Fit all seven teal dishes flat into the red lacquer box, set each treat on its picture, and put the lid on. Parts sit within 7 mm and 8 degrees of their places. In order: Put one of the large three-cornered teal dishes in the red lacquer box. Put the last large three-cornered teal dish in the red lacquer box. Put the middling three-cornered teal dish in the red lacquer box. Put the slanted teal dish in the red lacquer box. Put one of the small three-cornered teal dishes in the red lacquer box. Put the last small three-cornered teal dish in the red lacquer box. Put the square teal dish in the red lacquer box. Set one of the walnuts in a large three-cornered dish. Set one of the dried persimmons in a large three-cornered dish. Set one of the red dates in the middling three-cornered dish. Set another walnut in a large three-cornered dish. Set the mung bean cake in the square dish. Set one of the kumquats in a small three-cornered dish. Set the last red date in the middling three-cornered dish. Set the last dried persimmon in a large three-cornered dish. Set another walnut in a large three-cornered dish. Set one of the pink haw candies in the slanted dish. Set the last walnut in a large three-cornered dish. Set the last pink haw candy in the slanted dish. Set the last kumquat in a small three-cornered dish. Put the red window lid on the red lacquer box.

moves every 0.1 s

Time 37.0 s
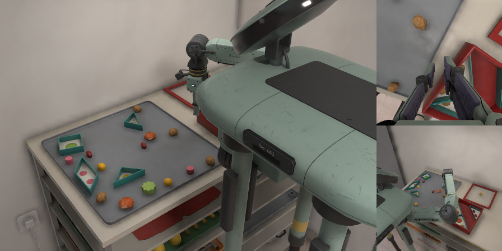C534 R503690556500600501541499591017e588636527

R445502460499508501500e463500525
R444503460499508501500e457505528
R444504461500507501500e453501525
R445504460500507500500e448503524
R446505460500508500500e444504521
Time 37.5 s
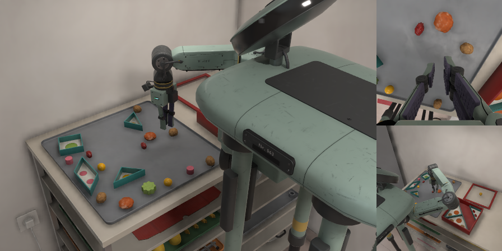C534 R474692535500600501553499585017e564635539

R445506460499508501500e441498515
R445506461500508501500e438505513
R445506461500508501500e435508509
R446507462500508501500e437504502
R446507461500508501500
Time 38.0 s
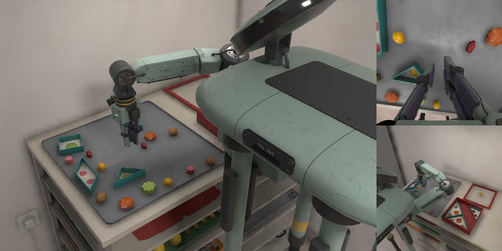C534 R446695514501600500565499576017e530637544

R445508460500507501500
R446509461500507501500
R450510464500507501500
R455509469500507501500
R464508475500505501500
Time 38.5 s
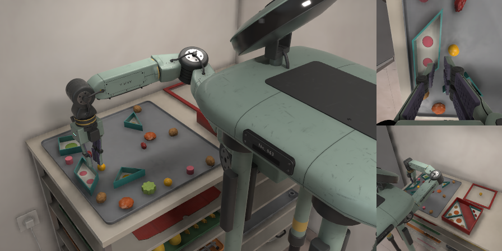C534 R419700493501600500574499567017e498636535

R473508481500504501500
R482507488500503501500
R488505493
R494503497
R498501499500500501500
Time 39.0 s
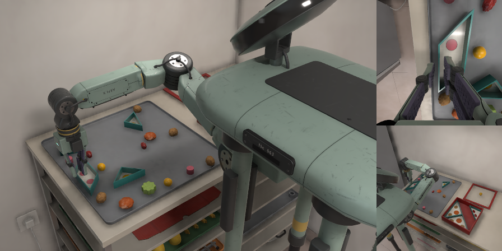C534 R410703487501600500577499564017e489638530

hold
hold
R500506501
R500513501
R500516501
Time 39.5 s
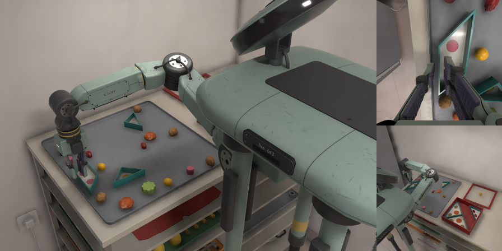C534 R410705487500600500577500564017e489639531

R500515500
R500510500
R500505500
hold
R500500500500500500483
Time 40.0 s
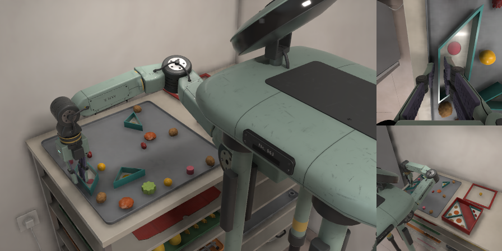C534 R410710487500600500577500564017e488641531

hold
hold
hold
hold
hold
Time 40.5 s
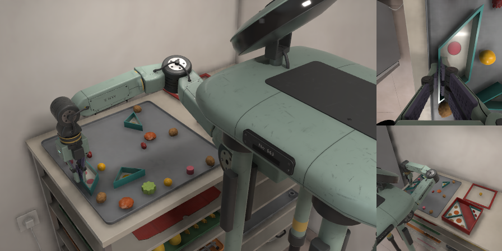C534 R410710487500600500577500564002e488641531

hold
hold
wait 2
R500493500
R502486501
R508478505500498500500
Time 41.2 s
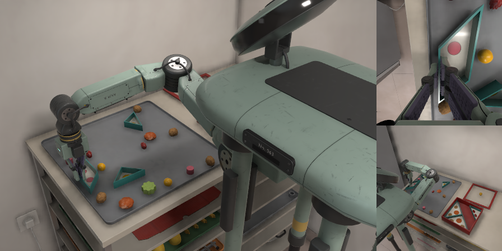C534 R410707487500600500577500564002e489640531

R516474511500494500500
R529474521500490500500
R540477528500487500500e543495519
R547481533500485499500
R551484537500483499500
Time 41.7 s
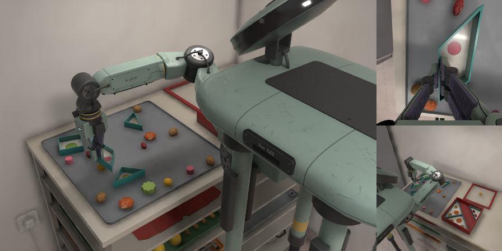C534 R426695499499600501564500577002e508636539

R554486539500482499500
R555488540500481499500
R556490540500481499500
R556492540500481498500
R556493540500481498500
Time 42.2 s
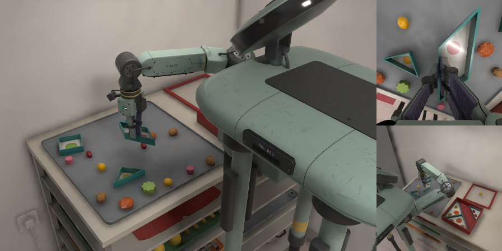C534 R452689518498600500538500593002e542639545

R556494540500481499500
R555495539500482499500e560505487
R557496541500481499500e559501481
R556497540500481499500e554497477
R556498540500481499500e550500476
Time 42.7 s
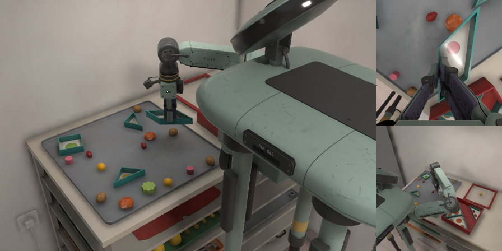C534 R484686542499600500501500600002e573643538

R556499540501482499500e545496473
R555501540501482500500e539503475
R556502540500481500500e534500474
R556504541500481499500e529500476
R555506540501481499500e523505481
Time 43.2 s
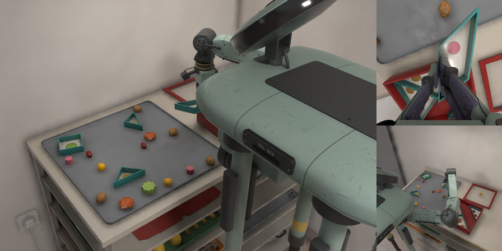C534 R514687564499600499467500594002e594643525

R553509538501482500500e519502482
R549513535501484500500e515501485
R540516529501486499500
R526521520501490499500
R514523511501495500500
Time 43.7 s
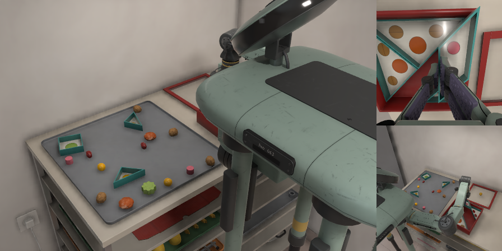C534 R536694580499600499443500582002e601647519

R505518504501498500500
R501512501
R499506500
hold
hold
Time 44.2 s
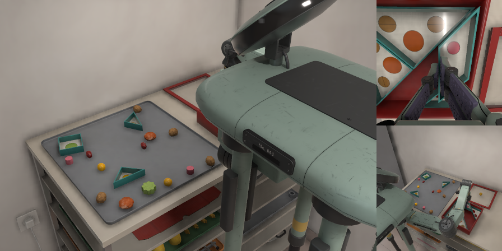C534 R538700581499600500442500581002e602650519

hold
R499500501500500501500
R498502501500500502500
R497503502500500504500
R497503502500500504500
R498504502500500503500
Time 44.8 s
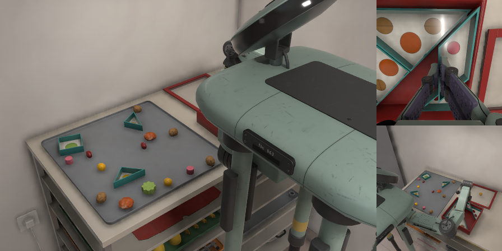C534 R537701582495600500442497581002e603652519

R499505501
R500506500
R500506500
R500506500
R500505500
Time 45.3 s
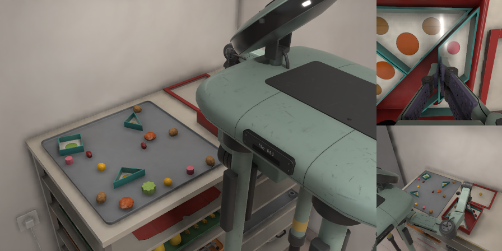C534 R536704582494600500442497581002e603654519

R500505499
R499505499
R499506500
R500506500
R500506500
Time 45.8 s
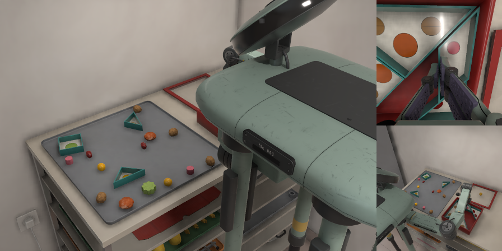C534 R536707582494600500442497581002e604656519

R500505500
R500504500
R500500500
hold
hold
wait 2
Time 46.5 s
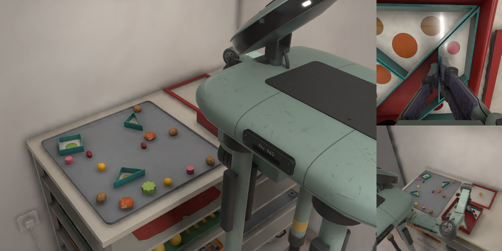C534 R536708582494600500442497581002e604656519

hold
R500500500500500500510
R500500500500500500507
hold
hold
R499495500
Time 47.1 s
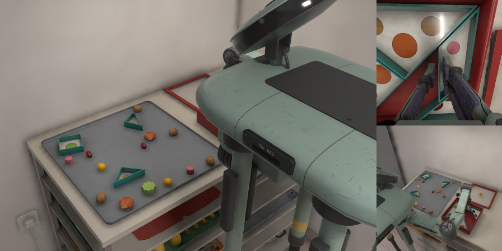C534 R536708582494600500442497581013e604656519

R498487500
R492478499500499500504
R483472499499497500500
R470472499500495500500
R456476498500493499500
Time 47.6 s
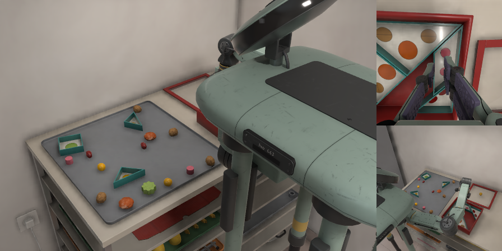C534 R529697582494600500439497579017e599650522

R446482497500491499500
R441488497500490499500
R440494496500490499500
R439498496500490499500
R438501497501489499500
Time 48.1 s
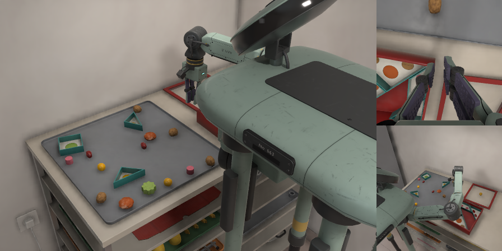C534 R501691580496600498427498568017e578645537

R437504497501489499500
R438506497501490500500
R439508497501490500500
R440510497501490500500
R440512497501490500500
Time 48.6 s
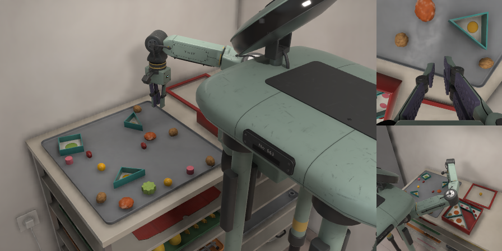C534 R465694577499600499414500551017e550646546

R442513497501490500500
R449513498501491500500
R458512498501493500500
R467511499501495500500
R479509500502497500500
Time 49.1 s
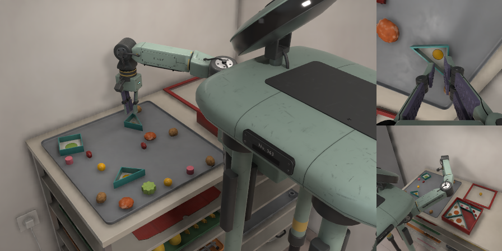C534 R440701575500600499408501538017e525649547

R487507500501498501500
R494505500
hold
hold
R500500500500499500500
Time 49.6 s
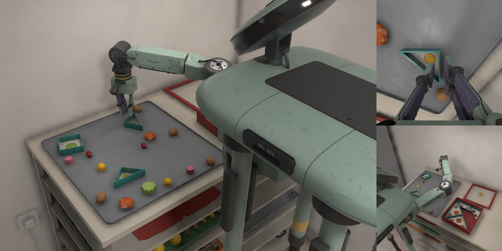C534 R436703575500600500407500537017e522650547

hold
hold
R500507500
R500515500
R500519501
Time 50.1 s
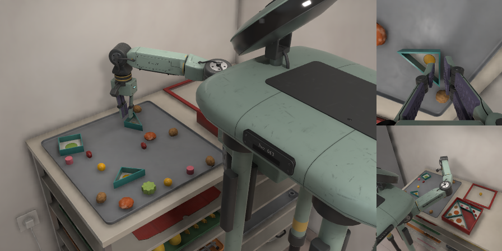C534 R436706575500600500407500536017e522652547

R500516501
R500511500
R500506499
R500502500
hold
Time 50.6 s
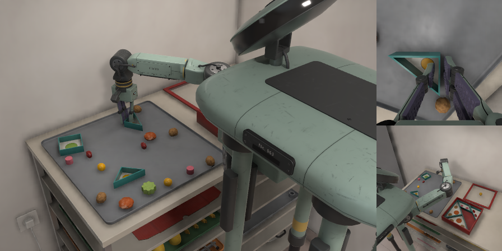C534 R436711575500600500407500536017e522654548

R500500500500500500483
hold
hold
hold
hold
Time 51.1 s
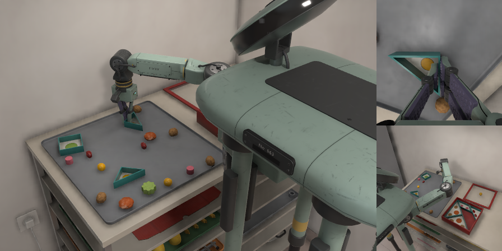C534 R436711575500600500407500536002e522654548

hold
hold
hold
R501493500
R503486500
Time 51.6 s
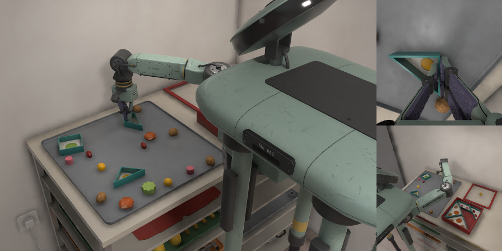C534 R436711575500600500407500536002e522654548

R511478500500499500500
R520474499
R534473500500499500500
R547475500500498500500
R557480500499497500500
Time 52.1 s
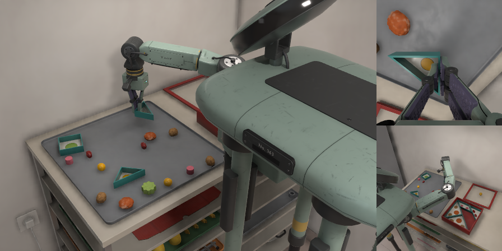C534 R450697576499600501406499534002e536647548

R563485499499497499500
R566490499499497499500
R568493499499497499500
R568496500499497499500
R569499500499497499500
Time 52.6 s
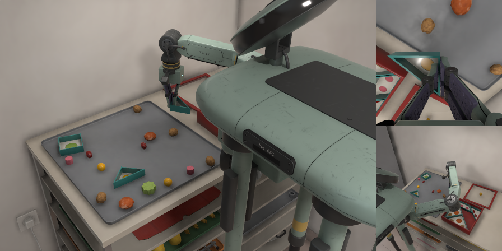C534 R481692576499600501404499529002e568645541

R569500499499497500500
R568502499499497500500
R567503500499497499500
R568504500499497499500e542494464
R568505499e541493460
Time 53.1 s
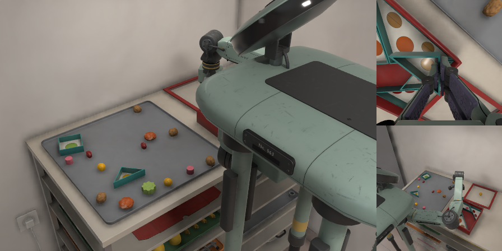C534 R521693576499600500403499523002e595647525

R568506499500498499500e537503462
R568509500500497499500e533510464
R566509500500497499500
R559508499500498500500
R553509499500498500500
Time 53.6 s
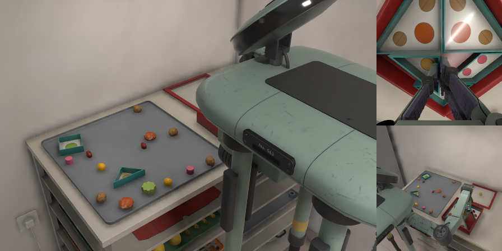C534 R556697576499600500402499519002e612651506

R541509500500498499500
R531508500
R520506500500499499500
R511504500
R504502501
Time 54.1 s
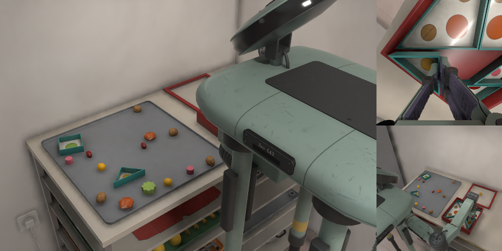C534 R570701576500600500401500516002e616654499

hold
R500500500
hold
hold
R501502500
R503504500
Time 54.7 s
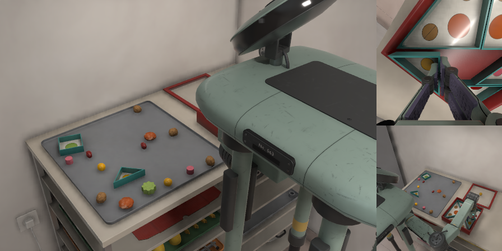C534 R571702576500600500401500516002e617654499

R503505501
R503505501
R502505500
R501505500
R500505500
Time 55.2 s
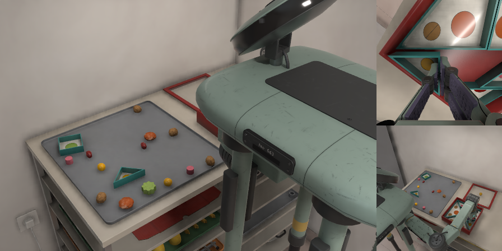C534 R572704576500600500401500516002e617656499

R499505500
R500506500
R501506500
R501506499
R500505499
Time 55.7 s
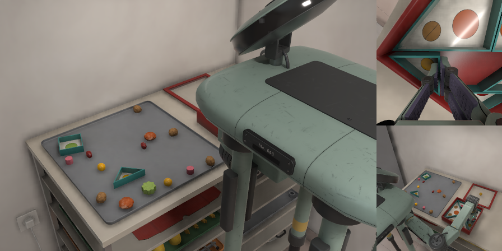C534 R573708576500600500401500516002e617657499

R500506500
R500506500
R500506500
R500505500
hold
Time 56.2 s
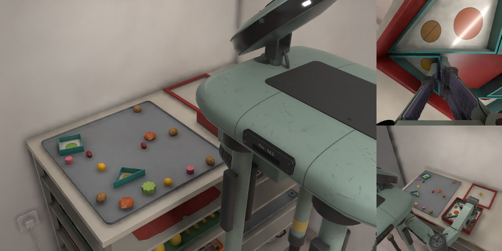C534 R572710576500600500401500516002e618659498

R500501500
R500500500
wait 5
R500500500500500500510
R500500500500500500507
hold
hold
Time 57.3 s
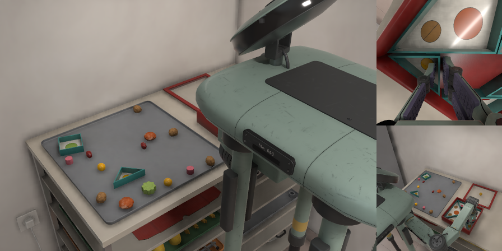C534 R572710576500600500401500516013e618659498

R500496500
R500487499
R495479496500500500504
R483476490
R469477482
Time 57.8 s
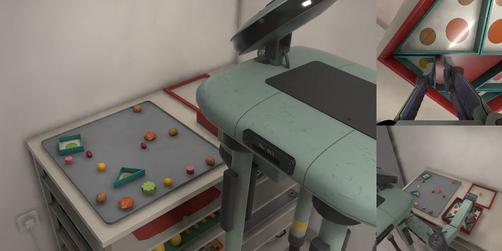C534 R568702573500600500401500516017e617655498

R456480474
R448484468
R444488466
R443492465
R441494464
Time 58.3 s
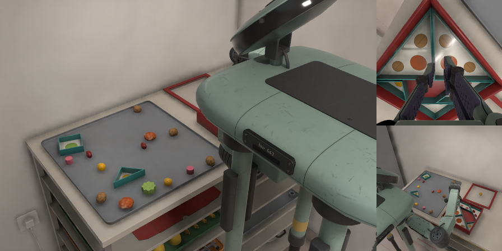C534 R540695556501600501401500516017e613648503

R441495464
R441496465
R440498464e472481530
R441499464e467479531
R440500464500499501500e460479533
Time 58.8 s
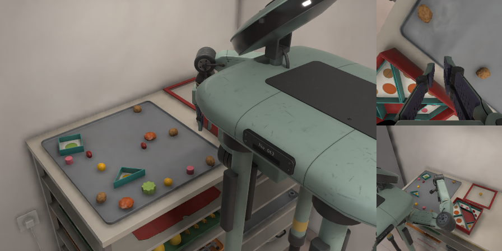C534 R509693536501600501401501516017e599638517

R441500465e455493539
R440501464e447500543
R441502465e441500540
R441503465e435503537
R440504464e429501530
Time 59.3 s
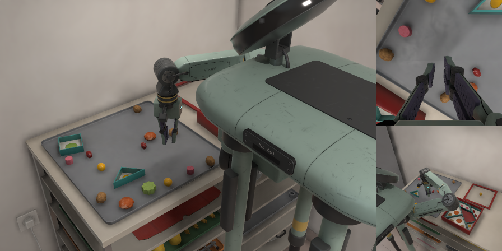C534 R478694517501600501401501515017e569635537

R440506464499500501500e425508526
R440507464e423508519
R443508466e428503509
R449509469
R458510475
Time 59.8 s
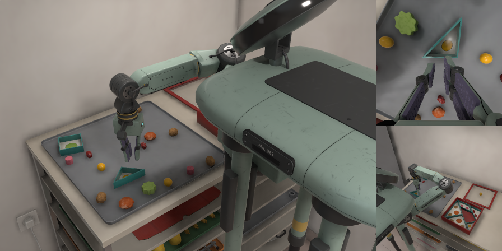C534 R450698499501600500401501516017e531636544

R466510480
R475510486
R486509493
R493507497
R498504499
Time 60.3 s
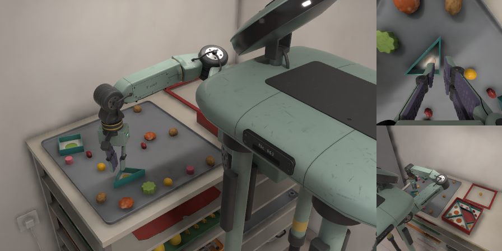C534 R441703493500600500401500516017e517637542

hold
hold
hold
R500507500
R500514500
R500518500
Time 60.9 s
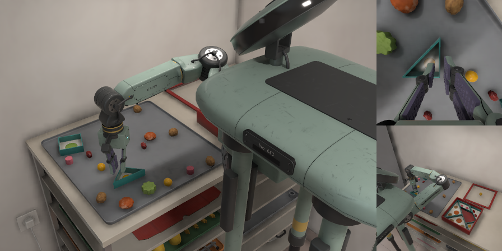C534 R441706493500600500401500516017e516639543

R500517500
R500511500
R500506500
hold
hold
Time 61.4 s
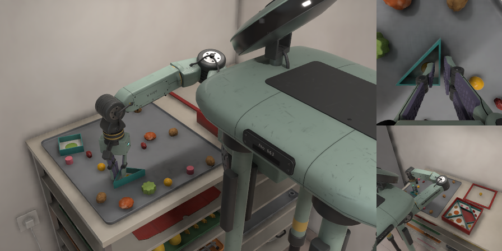C534 R441711493500600500401500516017e516641543

R500500500500500500483
hold
hold
hold
hold
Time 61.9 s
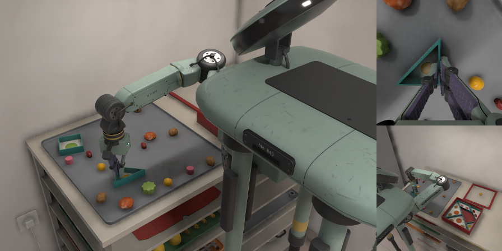C534 R441711493500600500401500516002e516641543

hold
hold
hold
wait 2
R503495503500503500500
R508490506500506500500
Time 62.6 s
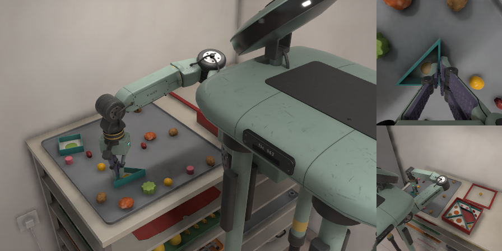C534 R441710494500600500401500517002e516641543

R515486511500512500500
R522486517500518500500
R529486523500524500500e542499505
R536487527500528499500e547506505
R541487531500533499500e555503501
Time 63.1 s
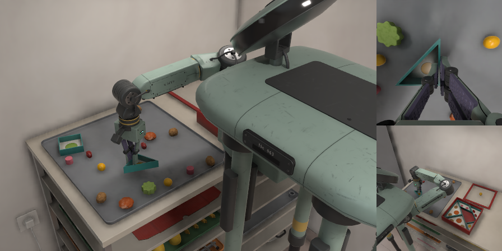C534 R454703504499600500414499551002e535639545

R542488533500535499500e558495494
R544489534500536499500e560491488
R545490534500536499500e559492484
R545491534500536500500e556492479
R545492534500537500500e553494476
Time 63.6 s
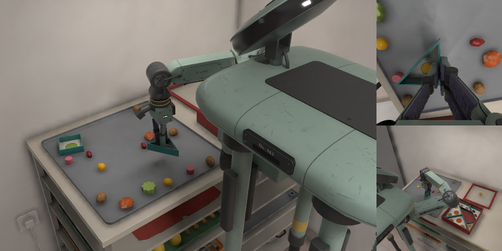C534 R475698520499600500457500590002e566636539

R544492534500536499500e547509481
R544493535500536499500e543513481
R543494534500536499500
R543495533500535499500
R544495534500536499500
